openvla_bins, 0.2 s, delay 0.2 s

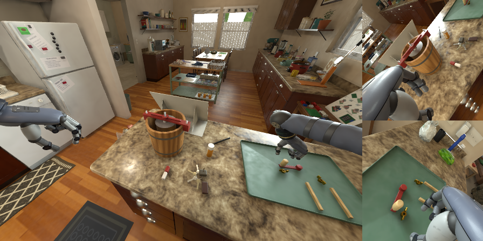R 504 165 583, 1 80 60, 94 20 -28, 29, tips 15 16 124, 15 78 125, 6 43 74, -10 40 66, -21 39 60. L -343 67 356, 0 79 61, -70 44 -56, 30, tips 15 -24 124, 24 -69 125, 6 -69 125, -10 -40 66, -21 -39 59. Base. Camera 1514, 0 -79 -61

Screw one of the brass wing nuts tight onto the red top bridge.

167 146 128 129 144 141 78 128 128 128 128 128 128 128 128 128 128 128 128 128 128 128 128 128 128 128 128 128 77 128 128 128 128 128 128 128 128 128 128 128 128 128 128 128 128 128 128
